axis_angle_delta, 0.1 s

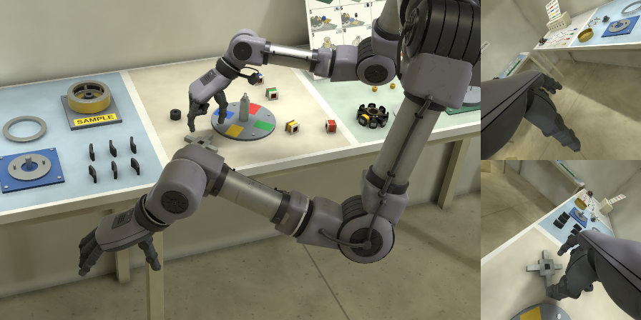R 470 -274 65, 0 0 -100, 85 52 0, 44, tips 15 6 125, 24 87 126, 5 44 74, -11 40 66, -27 38 59. L 518 346 188, 0 0 -100, -100 0 0, 96, tips 15 12 123, 26 -105 124, 5 -106 125, -16 -106 122, -40 -102 103. Base. Camera 248 1218 1131, 7 -78 -62, -99 -13 5

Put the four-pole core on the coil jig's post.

right position: 1.0 1.3 -1.6; rotation: -0.21 -0.12 -0.97 2.1; gripper: 4.4; thumb: 0.0 0.0 0.0; index: 0.0 0.0 0.0; middle: 0.0 0.0 0.0; ring: 0.0 0.0 0.0; little: 0.0 0.0 0.0
left position: 0.0 0.0 0.0; rotation: -0.92 0.20 -0.34 0.1
base: 0.0 0.0 0.0
